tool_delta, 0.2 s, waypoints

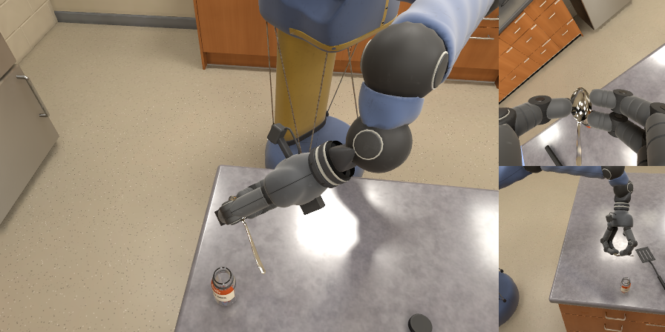R -35 519 353, -70 71 11, 57 47 67, 19, tips 0 -23 158, 15 18 159, -15 18 160. Camera 758, -2 76 65, 100 2 0

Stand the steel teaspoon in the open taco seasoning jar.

R503469513512517471498t500502499i500499500m500498499
